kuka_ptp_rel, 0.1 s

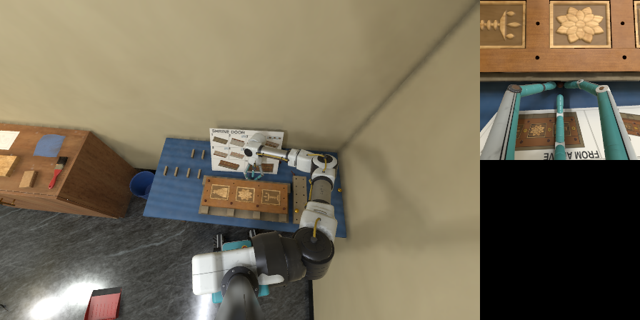R joints 62 35 -94 87 87 -77 6, 470 -149 33, -34 9 -94, 66 73 -17, 23, tips 0 -17 199, 15 9 199, -18 10 200. Torso joints 531. Base. Camera 37 -16 1234, 43 -5 -90, -13 -99 0

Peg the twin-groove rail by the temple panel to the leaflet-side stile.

GRIP(21.1)
SET_index({index_x -1.0, index_y -0.4, index_z 0.0})
SET_middle({middle_x 2.0, middle_y -1.6, middle_z -0.9})
